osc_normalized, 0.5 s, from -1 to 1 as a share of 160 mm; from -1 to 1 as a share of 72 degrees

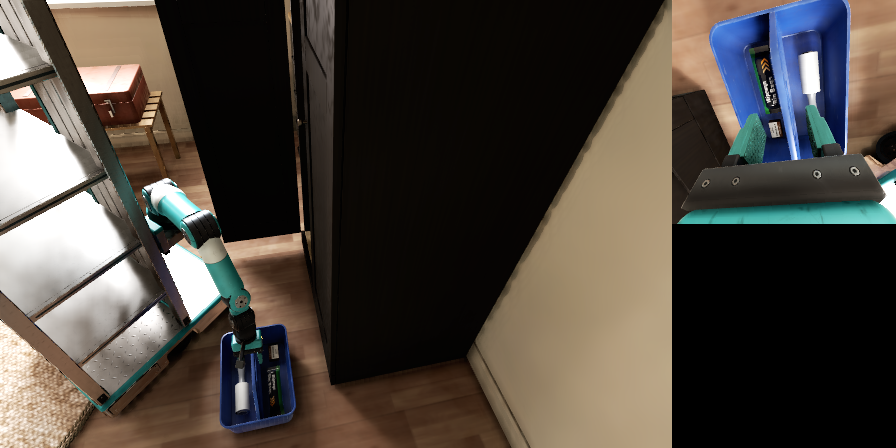R 54 -629 254, -18 -18 -97, -70 71 0, 51. Camera -285 -1171 1452, 61 38 -69, 54 -84 2

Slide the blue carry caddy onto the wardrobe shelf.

[0.001, 0.000, -0.261, 0.000, 0.000, 0.000, -0.09]
